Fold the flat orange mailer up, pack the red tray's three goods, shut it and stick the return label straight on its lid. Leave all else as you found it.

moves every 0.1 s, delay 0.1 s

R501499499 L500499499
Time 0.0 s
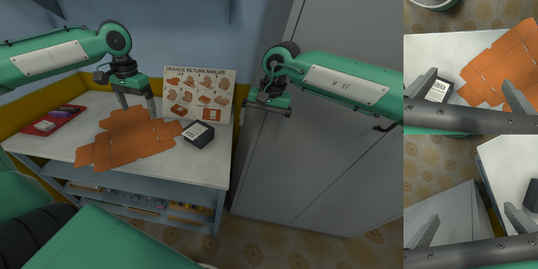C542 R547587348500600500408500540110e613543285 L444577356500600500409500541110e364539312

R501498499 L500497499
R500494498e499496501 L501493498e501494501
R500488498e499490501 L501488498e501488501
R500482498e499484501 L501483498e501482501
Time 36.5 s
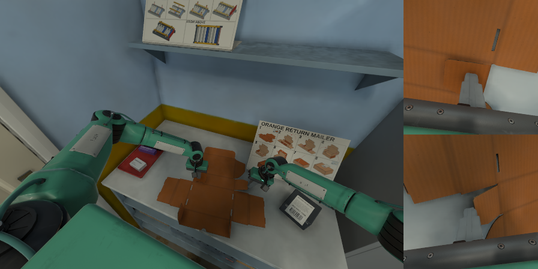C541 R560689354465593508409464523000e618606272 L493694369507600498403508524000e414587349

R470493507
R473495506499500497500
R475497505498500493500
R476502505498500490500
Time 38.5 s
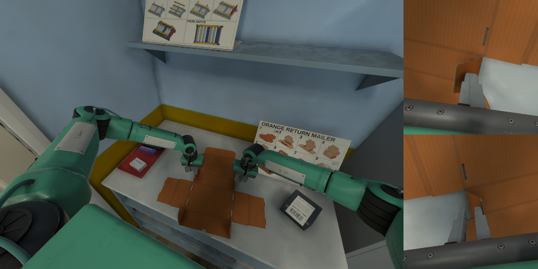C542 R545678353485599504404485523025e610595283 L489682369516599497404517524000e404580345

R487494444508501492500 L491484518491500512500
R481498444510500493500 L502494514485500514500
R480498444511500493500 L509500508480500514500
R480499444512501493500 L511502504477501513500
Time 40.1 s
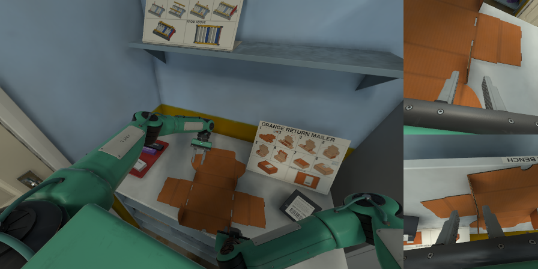C542 R528676297518579559403505523040e604605283 L491676379479577439403491523040e446590351

R499516512499501497500 L495518483500501502500
R503519514 L494520481501500502500
R505518512 L495519482501500502500
R505514509500500500460 L497515485501500502460
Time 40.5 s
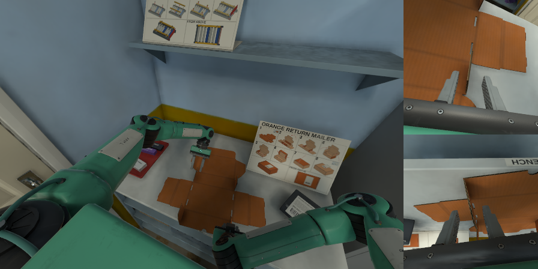C542 R529684303522579558403510524040e601607283 L489685372476576440404488524040e444593350

R503507505 L498508490
L499502496
R500499499
hold
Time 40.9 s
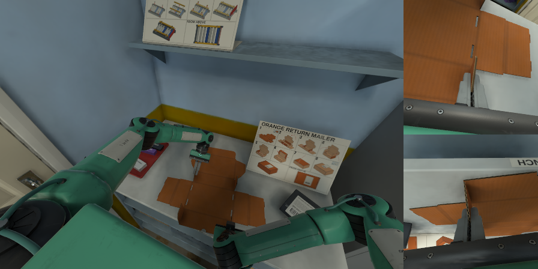C542 R529687305522579557403510524002e601607283 L489688369475576440404487524003e443595350

hold
L500499498
R501498500498500503500 L499498497503500499500
R501498501494500507500 L498497495507500497500e485488504
R502497501488501513500 L496496492513500495500
R503496502483503517500 L495496489517500494500
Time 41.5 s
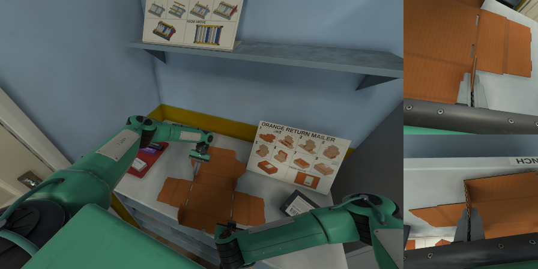C542 R530686305520581555403507523002e604605282 L488688369475578443404487523002e439592351

R504497503479505521500 L493496487521501492500
R504497504477507524500 L493496486524502491500
R503498503475511525500 L493497485526504490500e463479496
R501500502474516525500 L494498485526506490500
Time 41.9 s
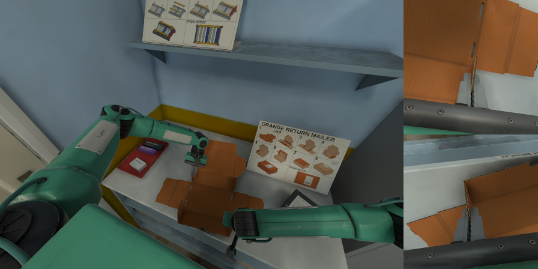C542 R531684307493596527405485529002e619598276 L486685365485595473402491520002e421582351

R500501501473519524500 L494500486526507490500
R499503501474521522500 L495501486525507491500
R501504502474522520500 L496502488525507491500
R503505503474523518500 L499504490524507490500
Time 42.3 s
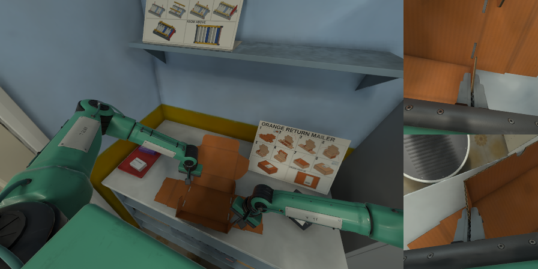C542 R531684307461592494424471558002e626599268 L483685360499599514403496525002e407577348

R503506502475523515500 L500505491523508490500
R502506501476523512500 L500506492522508491500e487523489
R502506501477522510500 L500507493520507491500e491522490
R502506500479520508500 L501507493518506492500
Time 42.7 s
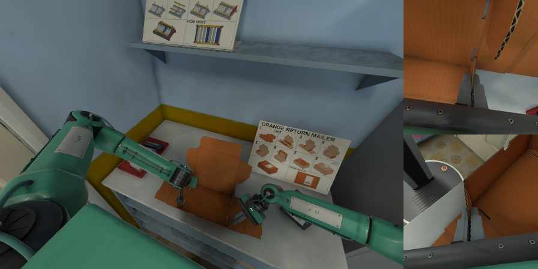C542 R532686308437575479448480583002e627610259 L483685357514588545405499532002e399585343

R500505499485515504500 L501507494516506493500
R499503499490510501500 L501507495513506495500
R498501499495506499500 L501506497509505496500
R497502499498504498500 L502506497506504498500
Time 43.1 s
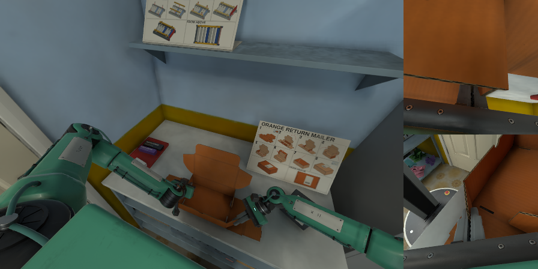C541 R533688308423560478471499596002e627616254 L482687356528569567408500538002e395594338

R498502500
hold
hold
R499501501499502497524
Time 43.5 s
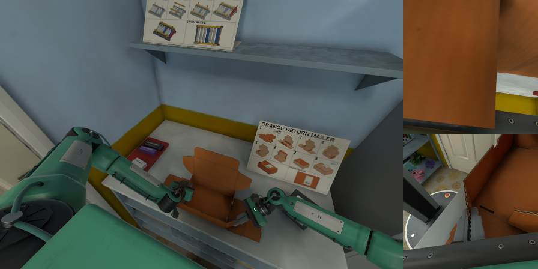C541 R533688308422559478473500596002e627616254 L483688356531564570408500540002e394596337

L502504498500502500500
hold
L499504500
R505495500
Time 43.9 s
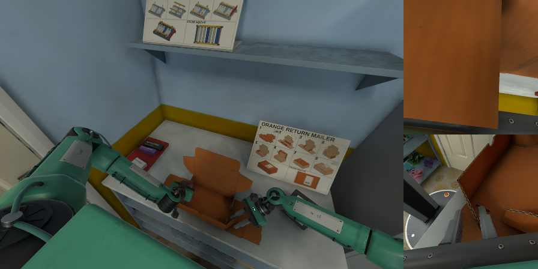C541 R533688308423560479475501597026e627616254 L483688355532564570409500541002e394596337

R514488502
R522484504504495496500
R524485503512487490500
R519490501521478482500
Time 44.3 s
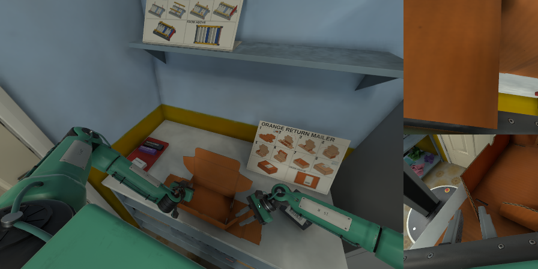C541 R539683310427565478470498595026e630612254 L483688355532564570409500542002e394596337

R511499499528470475500
R505504498532465471500
R503504500534463470500
R492503505528469474474
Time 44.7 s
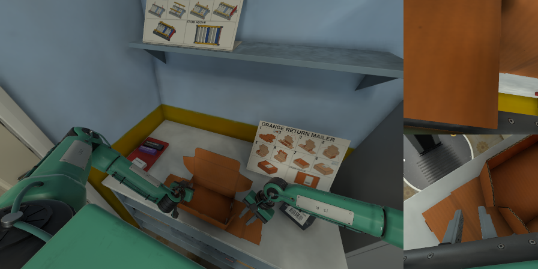C541 R544683309466593488427482566026e631598263 L483688355532564570409500541002e394596337

R474503513516479479500
R462504517506489483500
R460503516500496488500
R479501508498499493500
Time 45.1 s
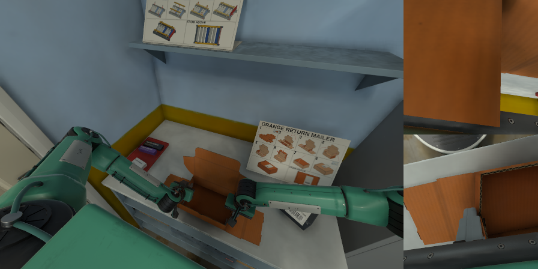C542 R532685315496600502408495540000e616593280 L483688355532565569409500542002e394596337

R513500496
R544500487
R560501482
R562504483
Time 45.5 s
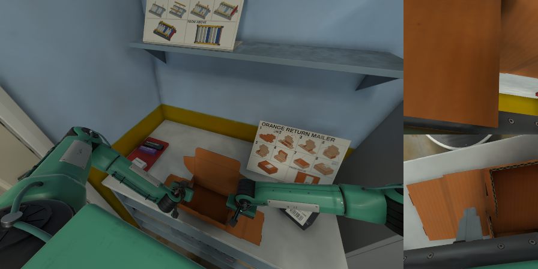C542 R541685313500600500408500540000e615592282 L483688355532565569409500542002e394596337

R561509484
R554511485e532493467
R542508489e522493476
R526505493
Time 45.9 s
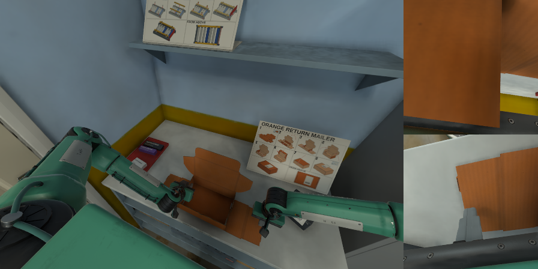C541 R565689307499600500408499540000e632588266 L483688355532565569409500542002e394596337

R511502497
hold
hold
hold
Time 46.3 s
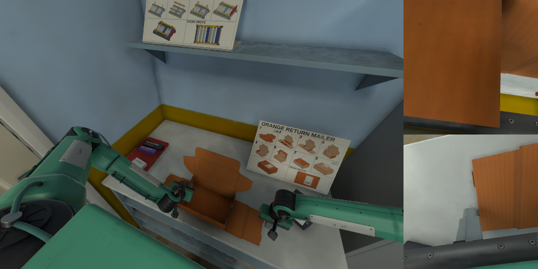C541 R569690306500600500408500540000e635587262 L483688355532565569409500542002e394596337

hold
hold
R499499500
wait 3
R498503491500502500500
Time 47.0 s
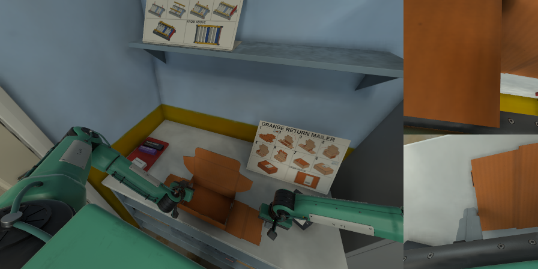C541 R569690306500600500408500540000e635587263 L483688355532565569409500542002e394596337

R496507485500503500500
R497509488
R498509495
R499510499
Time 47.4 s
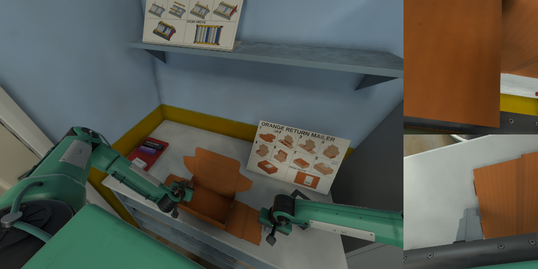C541 R568692302500600500409500542000e635589261 L483688355532565569409500542002e394596337

R498510500
R494507502
R491502503
R492500503
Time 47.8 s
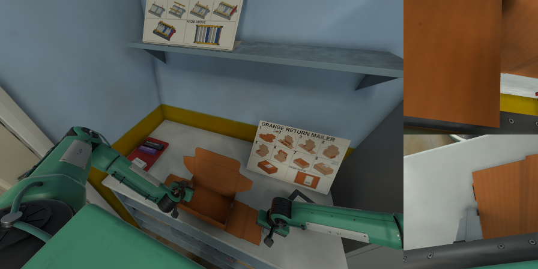C541 R567696302500600500409500542000e634592262 L483688355532565569409500542002e394596337

R495499502
R496495502501500503500
R496491502503500506500
R495488502506500512500
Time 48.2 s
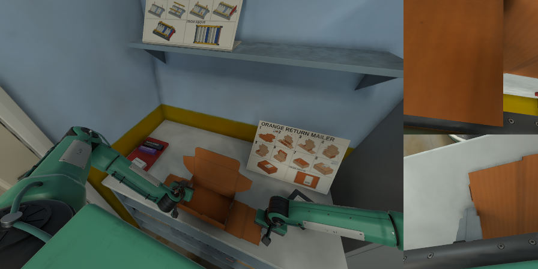C541 R566696303500600500409500542000e633592263 L483687355532565569409500541002e394596337

R494487502509499518500
R492486503510499520500
R491486504509500518500
R492489503506500512500
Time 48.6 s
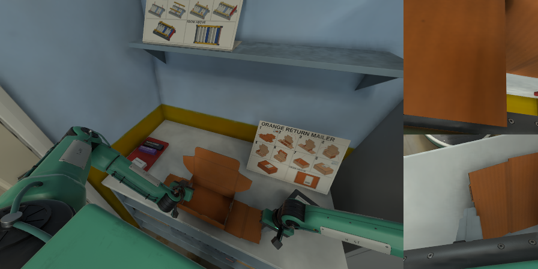C541 R565691303478597510412476541000e641591252 L482687355531565569409500541002e394596337

R495496502502500504500
R503511497493500486500e486500526
R511522494487500472500e472501548
R508519497489500476500e473503542
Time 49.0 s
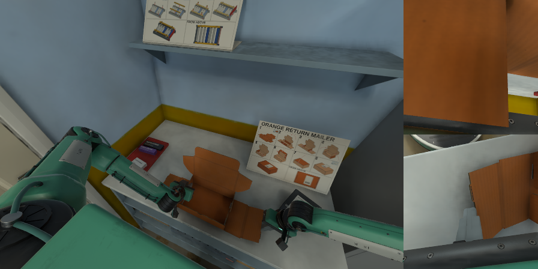C541 R564689304472595513414469540000e641590251 L483688355531565570409500541002e394596338

R503510499495500488500
R498502500499500498500
R494498502502500504500
R495493502506500511500
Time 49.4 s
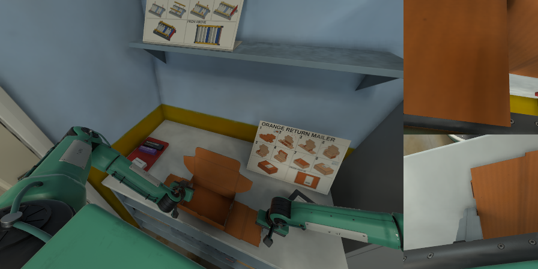C541 R566696302499600500409499542000e634592262 L483688355532565569409500542002e394596337

R494488502509500518500
R491485503510500521500
R487485505510500522500
R483487507509500521500
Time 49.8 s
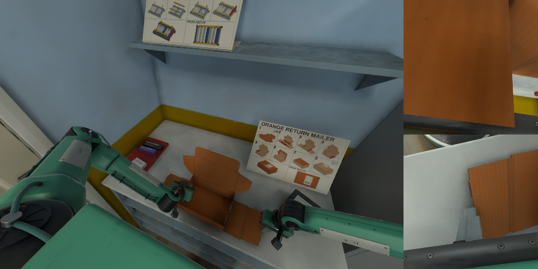C541 R565693303481598509411479541000e641591251 L483688355532565569409500541002e394596337

R479488510509499518500
R475487512506500512500
R474487513e494501513
R479494510
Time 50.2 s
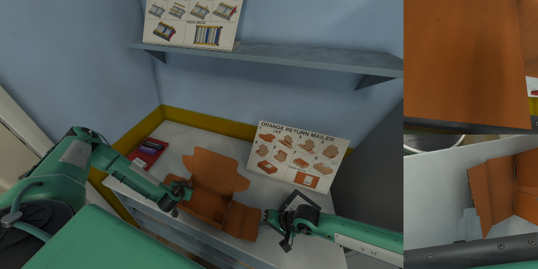C541 R559686306456587520421452537000e644592244 L481688356529565570408499539002e394596338

R491498504
hold
hold
R492491502500499500510
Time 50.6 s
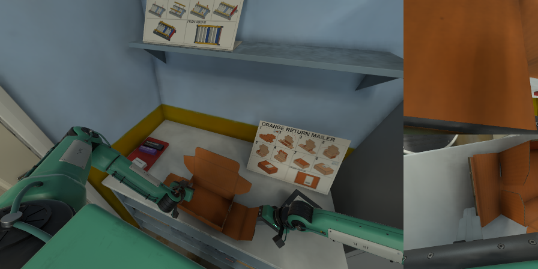C541 R554685308455587521422450537000e643592247 L483687355531565570409500541002e394596337

R484482507500499500525
R478475510
R475472511501500500519
R469479513
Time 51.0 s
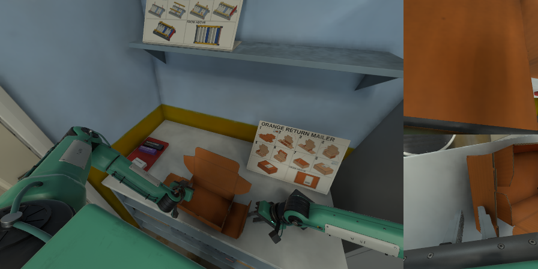C541 R550680310454587521421450536025e641591251 L483687355531565570409500541002e394596337

R464491516500500500512
R465502515
R470509513500500500510
R478514508e481512518
